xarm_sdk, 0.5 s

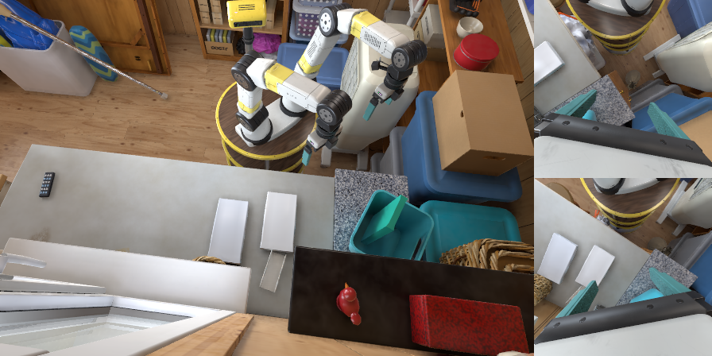R 495 -155 402, 0 0 -100, 0 100 0, 110. L 495 155 402, 0 0 -100, 0 100 0, 110. Camera 762 -603 1310, -31 24 -92, 62 79 0
right.set_servo_cartesian([494.7, -155.0, 402.4, 180.0, -0.1, -180.0])
right.set_gripper_position(850)
left.set_servo_cartesian([494.6, 155.0, 402.4, 180.0, -0.1, 180.0])
left.set_gripper_position(850)

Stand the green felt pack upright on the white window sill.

right.set_servo_cartesian([509.9, -152.8, 396.0, 177.1, 3.2, -177.2])
left.set_servo_cartesian([494.8, 154.9, 402.3, 180.0, -0.1, 180.0])
